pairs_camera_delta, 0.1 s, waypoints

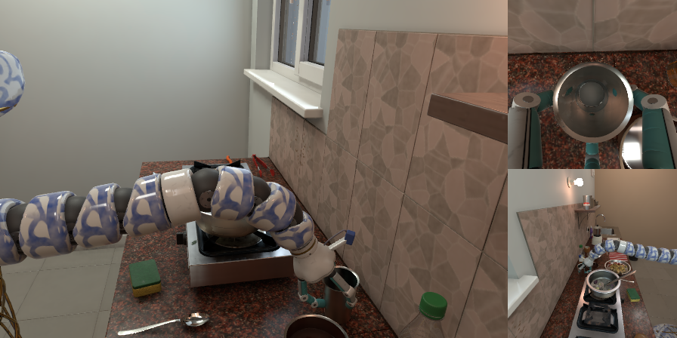R 176 274 786, 49 77 41, -27 58 -77, 61, tips 0 -42 146, 33 24 146, -28 16 145. Camera 1403, 3 -93 -37

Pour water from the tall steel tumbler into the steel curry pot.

position x=+0 y=+0 z=+0 rotation rx=+0.2 ry=+0.1 rz=+0.1 grip=-13 index index_x=+0 index_y=+0 index_z=+0 middle middle_x=+0 middle_y=+0 middle_z=+0
